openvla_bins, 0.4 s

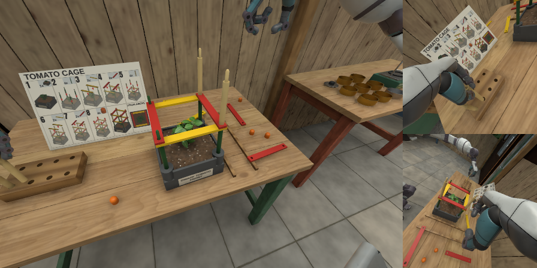R 181 -291 458, 0 73 68, -98 15 -16, 24, tips 24 28 133, 25 89 135, 9 55 92. L -543 61 414, 0 75 66, -16 65 -75, 4, tips 22 -46 153, 34 -71 155, 8 -69 154. Base. Head -32 43. Camera 495, 0 -73 -68

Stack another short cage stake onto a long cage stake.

128 128 128 128 128 128 50 128 128 128 128 128 128 128 128 128 143 110 112 128 128 128 0 128 128 128 128 128 128 128 128 128 128 128 128 128 128
